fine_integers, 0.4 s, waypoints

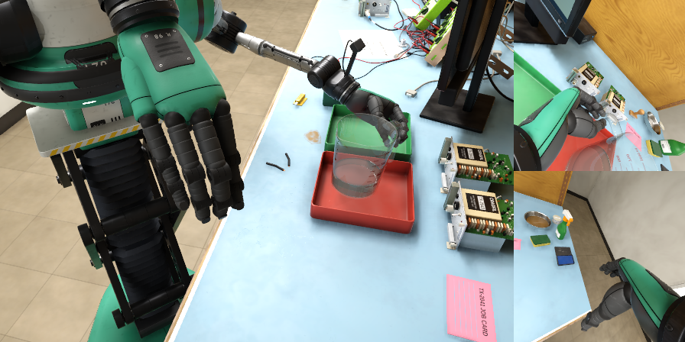R 553 9 1297, 0 0 -100, 100 0 0, 96, tips 15 -12 123, 21 106 124, 4 106 125, -13 107 122, -28 104 102. L 364 526 1040, 91 -29 -29, -20 -93 30, 4, tips 15 -41 124, 21 -58 125, 5 -62 124, -13 -64 121, -28 -59 109. Camera 866 -110 1557, -67 39 -63, 51 86 -1
55268,930,129672,-22197,-22224,18,9600,1493,-1202,12307,2112,10563,12425,394,10631,12533,-1255,10667,12163,-2810,10436,10223,36413,52589,103967,22609,173,16010,405,1509,-4125,12358,2130,-5840,12502,472,-6221,12409,-1281,-6415,12093,-2771,-5903,10918

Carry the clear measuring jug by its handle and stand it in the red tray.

55264,911,129679,-22198,-22220,16,9600,1492,-1200,12307,2112,10562,12425,393,10631,12533,-1256,10666,12164,-2811,10436,10223,36404,52507,101195,22507,240,16035,0,2891,-6991,10774,2002,-4715,12049,472,-5348,12049,-1265,-5785,11919,-2769,-5908,10917
